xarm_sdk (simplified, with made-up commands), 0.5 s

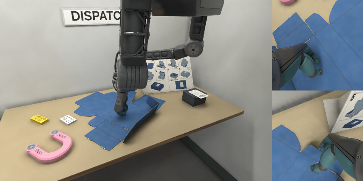R 402 -176 97, -2 72 -69, 2 -69 -73, 39, tips 15 9 124, 14 82 125, 6 44 74, -10 40 66. L 319 8 22, 2 -60 -80, 0 -80 60, 11, tips 15 -27 124, 16 -62 124, 6 -43 75, -10 -40 67. Base. Camera -262 647 577, 55 -71 -43, -79 -61 0
right.set_servo_cartesian([401.9, -175.7, 97.1, -133.5, 0.1, 1.8])
right.set_gripper_position(346)
right.move_thumb(14.8, 9.0, 124.5)
right.move_index(14.3, 82.5, 124.9)
right.move_middle(6.2, 43.5, 74.4)
right.move_ring(-10.1, 40.3, 66.2)
left.set_servo_cartesian([318.6, 7.9, 22.5, 142.9, -1.0, 0.5])
left.set_gripper_position(94)
left.move_thumb(15.1, -27.0, 124.0)
left.move_index(15.8, -61.9, 123.5)
left.move_middle(6.4, -43.4, 74.6)
left.move_ring(-10.3, -40.2, 66.6)
base.move(0.0, 0.0, 0.0)

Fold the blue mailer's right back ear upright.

right.set_servo_cartesian([398.8, -159.4, 101.4, -132.1, 0.3, 2.0])
right.set_gripper_position(330)
right.move_thumb(14.7, 9.1, 124.5)
right.move_index(16.3, 79.9, 126.1)
right.move_middle(6.3, 43.5, 74.5)
right.move_ring(-10.0, 40.3, 66.4)
left.set_servo_cartesian([311.7, 8.9, 10.5, 142.9, -0.2, 0.4])
left.set_gripper_position(259)
left.move_thumb(14.4, -26.3, 124.6)
left.move_index(11.6, -99.8, 124.5)
left.move_middle(6.2, -44.1, 74.1)
left.move_ring(-10.3, -40.2, 66.7)
